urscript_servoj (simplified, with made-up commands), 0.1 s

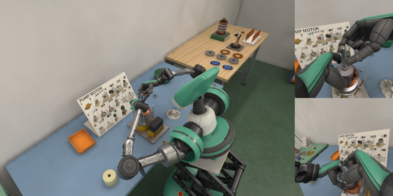R joints 111 50 -67 125 -99 49 -84, 471 57 274, -14 83 -53, 99 16 0, 15, tips 15 26 125, 15 67 125, 6 44 74, -10 40 66, -21 39 60. L joints 119 66 -77 133 85 -62 79, 471 65 187, -5 -53 -85, -100 9 0, 51, tips 16 -15 124, 23 -81 125, 6 -81 125, -10 -43 56, -22 -41 51. Torso joints 110. Base. Camera -95 751 1056, 45 -59 -66, -81 -59 -3
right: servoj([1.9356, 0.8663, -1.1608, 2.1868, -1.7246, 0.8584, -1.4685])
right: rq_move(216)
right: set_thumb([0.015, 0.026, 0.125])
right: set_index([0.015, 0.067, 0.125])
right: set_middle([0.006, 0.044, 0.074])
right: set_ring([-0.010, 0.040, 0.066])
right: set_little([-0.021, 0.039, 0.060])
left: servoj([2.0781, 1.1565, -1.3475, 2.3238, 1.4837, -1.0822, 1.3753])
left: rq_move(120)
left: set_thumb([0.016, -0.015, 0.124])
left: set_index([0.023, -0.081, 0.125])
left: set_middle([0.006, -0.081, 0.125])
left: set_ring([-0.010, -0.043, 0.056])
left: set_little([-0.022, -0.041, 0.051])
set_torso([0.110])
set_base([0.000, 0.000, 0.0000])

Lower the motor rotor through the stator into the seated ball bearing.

right: servoj([1.9353, 0.8678, -1.1604, 2.1888, -1.7249, 0.8583, -1.4675])
right: rq_move(239)
right: set_thumb([0.015, 0.033, 0.125])
right: set_index([0.015, 0.063, 0.125])
right: set_ring([-0.010, 0.040, 0.067])
left: servoj([2.0818, 1.1570, -1.3433, 2.3207, 1.4934, -1.0867, 1.3727])
left: rq_move(160)
left: set_thumb([0.022, -0.060, 0.107])
left: set_index([0.022, -0.056, 0.120])
left: set_middle([0.006, -0.058, 0.119])
left: set_ring([-0.011, -0.043, 0.055])
left: set_little([-0.021, -0.041, 0.051])
set_base([0.000, 0.000, 0.0002])
